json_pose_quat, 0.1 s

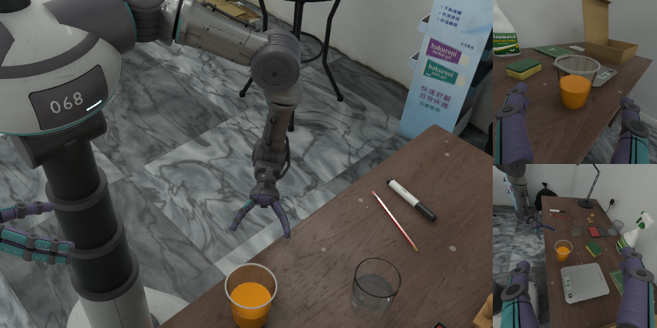R 315 -129 406, 29 84 -46, 95 -19 25, 83, tips 0 -50 96, 8 49 97, -8 49 97. L 299 206 108, 66 -74 -15, -74 -67 2, 83, tips 0 50 96, 8 -49 97, -8 -49 97. Camera 721 -207 864, -53 47 -71, 66 75 0
{"right": {"position": [0.315, -0.129, 0.406], "rotation": [0.237, -0.619, -0.590, -0.460], "gripper": 0.083, "thumb": [0.000, -0.050, 0.096], "index": [0.008, 0.049, 0.097], "middle": [-0.008, 0.049, 0.097]}, "left": {"position": [0.299, 0.206, 0.108], "rotation": [0.271, 0.695, -0.305, 0.592], "gripper": 0.083, "thumb": [0.000, 0.050, 0.096], "index": [0.008, -0.049, 0.097], "middle": [-0.008, -0.049, 0.097]}}

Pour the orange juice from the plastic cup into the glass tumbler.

{"left": {"position": [0.296, 0.204, 0.101], "rotation": [0.271, 0.689, -0.312, 0.595]}}
